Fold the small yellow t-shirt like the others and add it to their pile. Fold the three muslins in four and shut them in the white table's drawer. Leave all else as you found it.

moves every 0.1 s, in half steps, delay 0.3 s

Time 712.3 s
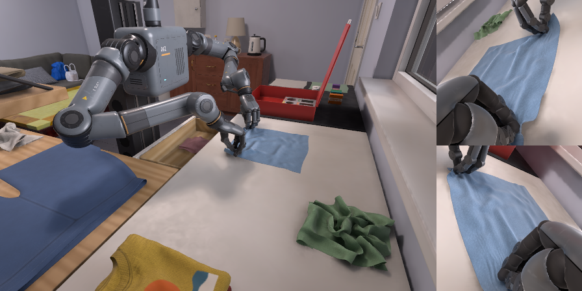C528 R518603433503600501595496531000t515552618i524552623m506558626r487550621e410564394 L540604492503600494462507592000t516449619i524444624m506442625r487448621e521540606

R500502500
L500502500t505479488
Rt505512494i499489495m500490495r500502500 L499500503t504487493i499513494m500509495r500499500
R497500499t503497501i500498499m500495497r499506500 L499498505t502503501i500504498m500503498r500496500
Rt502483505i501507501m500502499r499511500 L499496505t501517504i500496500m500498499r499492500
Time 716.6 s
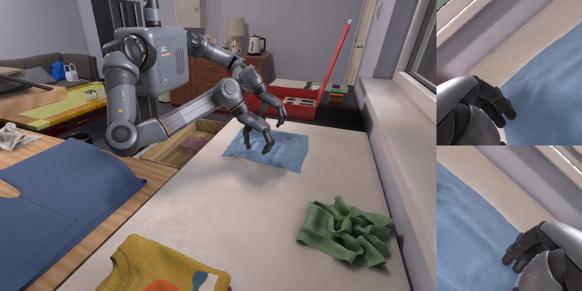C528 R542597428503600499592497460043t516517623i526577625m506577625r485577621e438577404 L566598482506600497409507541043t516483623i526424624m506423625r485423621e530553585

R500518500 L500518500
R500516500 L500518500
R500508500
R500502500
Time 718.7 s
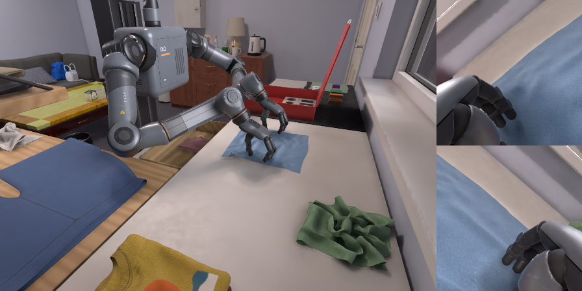C528 R542604428503600498592496460043t516517624i526577625m506577625r485577621e437579405 L567604482506600497409507541043t516483624i526424624m506423625r485423621e529556585

Rt502522495i499488497m500493498 Lt502477495i499511498m500506498r500505500
Rt503531491i499483496m500490498r500497500 Lt503471492i499515497m500509498r500503500
R502506499t500493502i500504501m500500501r500502500 Lt500508501i500497501m500499501r500498500
R500504500t499484505i501507503m500501502r500501500 Lt499516504i501494502m500498501r500499500
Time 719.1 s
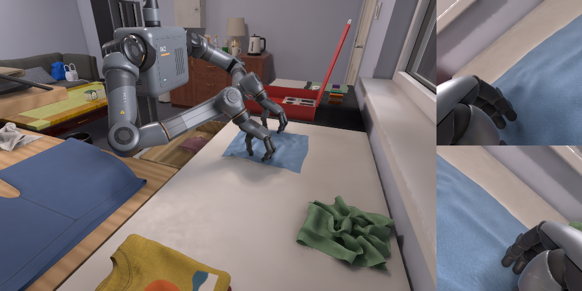C528 R542604428503600498592497460027t517528622i526569624m506573624r485571621e437579405 L566605482506600497409507541027t517472622i526430624m506428624r485429621e529556585

Ri501509503m500504502 L500504500t499517504m500497502
Ri500501500m500499500r500498500 Lt499507502i500500501m500502501r500502500
Rt499491502i500498500m500498500 Lt500500501i500502500m500501500r500506500
Rt499495501i500496500m500497500r500497500 Lt500492499i500506499m500503499
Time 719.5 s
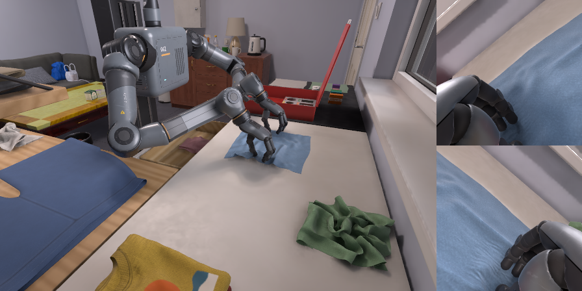C528 R542604428504600498591496460025t518530623i526571625m506571625r485572621e437579405 L567605482507600497409507541026t517472622i526430624m506429624r485429621e529556584

Rt499501500i500498500m500500499r500494500 Lt502482495i499511497m500505498r500505500
Rt500508498i500496498m500498499 Lt502477492i499513496m500507498
Rt500498500i500499499m500498500r500499500 Lt502484495r500502500
Rt500499501i500498501m500499501r500500499 Lt498515505i500494503m500499502r500499500
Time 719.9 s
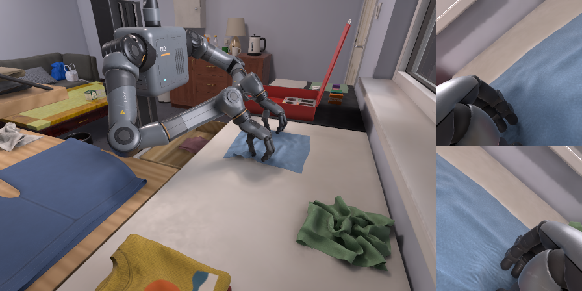C528 R542604428504600498591496460023t517528623i525568625m506569624r486568621e437579405 L566605482506600497409507541015t517465621i525436624m506432624r486435621e529556584

R499506498t500499501i500501501m500501501r500499500 L500506500t498516506i501493503m500496502r500503500
Rt501511498i500494499m500498499r500497500 Lt499516505m500498503r500499500
Rt502522492i499487495m500493497r500496500 Lt499513503i500496501
Rt502519493i499489496m500493498 L501510502t499510503i500499501m500501501r500500499
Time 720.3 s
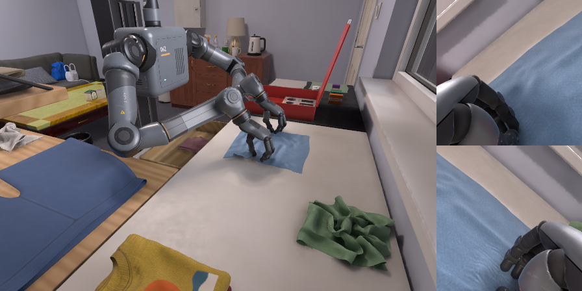C528 R542604428503600498592496460019t517531623i525566625m506568625r486565621e437579405 L567605482507600497409508541007t518461621i525438624m506435624r486436621e529556584

R502504499t501513495i499492498m500494499r500497500 Lt499504502i500501500r500505500
R502504499t501505499i500496500 Lt500497500i500505499m500501499
R502506499t501502500r500498500 L499510503t500492498i499507498m500502499
Rt501499501i500498499r500497500 Lt500496499i500505499r500502500
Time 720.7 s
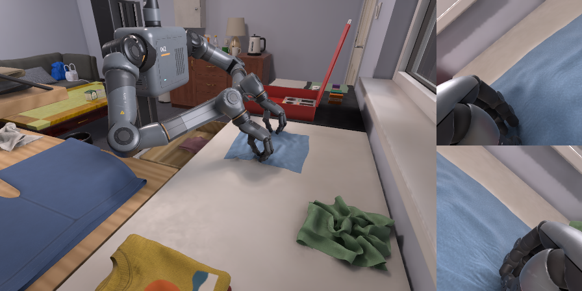C528 R542605428503600498592496460000t518548617i524557622m506561622r486561621e436579405 L567605482507600497409508541010t518463622i525436625m506437625r486437621e529556584

R502508499t500497502i500499500m500500501r500497500 L503508501t500500501i500501500
Rt500496502i500500501 Lt500501501i500500501r500502500
R500508500t500495502i500501501m500501501r500499500 Lt500497499i500503499m500501500
Rt500490504i500504502m500501502r500502500 Lt501494498i500505499m500503500r500502500
